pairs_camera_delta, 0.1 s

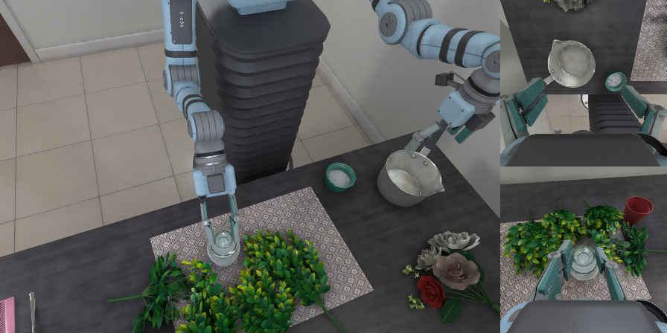R -59 145 656, 14 98 13, -97 16 -18, 39. L 410 -52 689, -6 54 84, -93 27 -25, 120. Camera 1511, 6 -54 -84

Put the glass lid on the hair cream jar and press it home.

R: position x=+0 y=+4 z=+3 rotation rx=+1.7 ry=-0.1 rz=+0.2 grip=+19 | L: position x=+0 y=+4 z=+0 rotation rx=+0.2 ry=+0.0 rz=+0.0
